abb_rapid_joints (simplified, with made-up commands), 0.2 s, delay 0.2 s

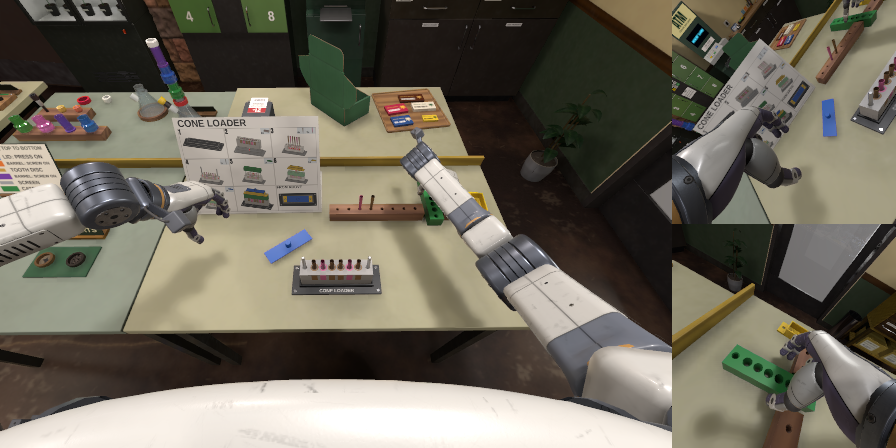R joints 46 14 -40 52 -3 -85 114, 695 -297 63, 25 1 -97, 7 -100 0, 66, tips 15 7 125, 24 87 126, 7 87 125, -10 40 66, -21 39 60. L joints 55 76 -70 126 56 -50 33, 464 268 216, 0 0 -100, -91 41 0, 59, tips 15 -9 124, 24 -84 126, 6 -84 125, -10 -40 66, -22 -39 60. Torso joints 784. Base. Head 0 55. Camera 122 0 707, 57 0 -82, 0 -100 0
T_ROB_R: MoveAbsJ [46.1,14.1,-40.5,51.7,-3.1,-85.2,114.2], v10, fine, tool0;
T_ROB_R: g_MoveTo 65.5;
T_ROB_R: Set_thumb [14.9,6.6,124.8];
T_ROB_R: Set_index [23.5,87.1,125.7];
T_ROB_R: Set_middle [6.6,87.1,125.1];
T_ROB_R: Set_ring [-9.6,39.9,65.9];
T_ROB_R: Set_little [-20.9,38.7,59.7];
T_ROB_L: MoveAbsJ [54.7,76.4,-70.2,126.2,55.5,-50.5,33.0], v10, fine, tool0;
T_ROB_L: g_MoveTo 59.5;
T_ROB_L: Set_thumb [15.1,-9.4,124.5];
T_ROB_L: Set_index [24.0,-83.8,125.6];
T_ROB_L: Set_middle [6.0,-83.9,125.4];
T_ROB_L: Set_ring [-9.8,-40.2,66.2];
T_ROB_L: Set_little [-21.6,-39.2,59.6];
Set_torso [784.4];
Set_base [0.0,0.0,0.0];
Set_head [0.1,55.0];

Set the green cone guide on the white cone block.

T_ROB_R: MoveAbsJ [46.9,12.6,-40.0,48.0,-3.8,-84.5,116.6], v80, fine, tool0;
T_ROB_R: g_MoveTo 65.1;
T_ROB_R: Set_thumb [15.0,6.6,124.8];
T_ROB_R: Set_index [23.5,87.0,125.7];
T_ROB_R: Set_middle [6.5,87.2,125.1];
T_ROB_R: Set_ring [-9.7,40.0,65.9];
T_ROB_R: Set_little [-20.7,38.6,59.7];
T_ROB_L: MoveAbsJ [54.7,76.5,-70.2,126.2,55.6,-50.4,32.9], v10, fine, tool0;
T_ROB_L: g_MoveTo 59.9;
T_ROB_L: Set_thumb [15.1,-9.5,124.5];
T_ROB_L: Set_index [24.1,-83.9,125.6];
T_ROB_L: Set_middle [6.0,-84.3,125.4];
T_ROB_L: Set_ring [-9.8,-40.2,65.6];
T_ROB_L: Set_little [-21.4,-39.3,59.6];
Set_base [0.0,0.1,0.0];
Set_head [0.0,55.0];
